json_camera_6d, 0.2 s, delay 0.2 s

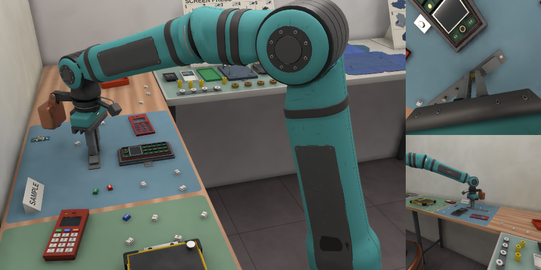R -292 36 1021, 0 87 49, -19 48 -85, 11. Camera 1372, 0 -87 -49
{"arm": {"position": [-0.292, 0.036, 1.021], "rotation": [0.981, 0.093, -0.167, -0.191, 0.482, -0.855], "gripper": 0.011}}

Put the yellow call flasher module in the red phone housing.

{"arm": {"position": [-0.280, 0.012, 1.003], "rotation": [0.993, 0.054, -0.102, -0.115, 0.487, -0.866], "gripper": 0.009}}
